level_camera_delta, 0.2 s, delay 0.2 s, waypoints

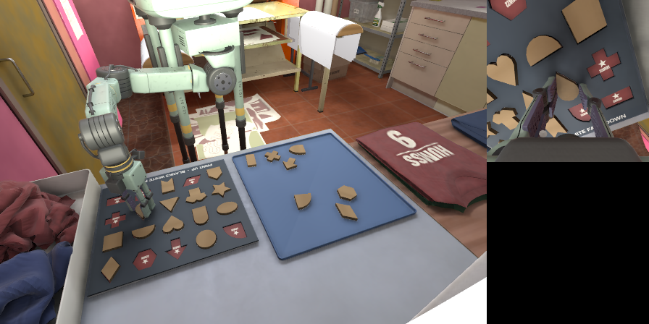R -314 524 447, 0 100 0, -98 0 21, 38. Base. Camera 558, -3 65 76, 100 5 0

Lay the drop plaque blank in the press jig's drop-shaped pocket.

R500503500500501500494 B500501500
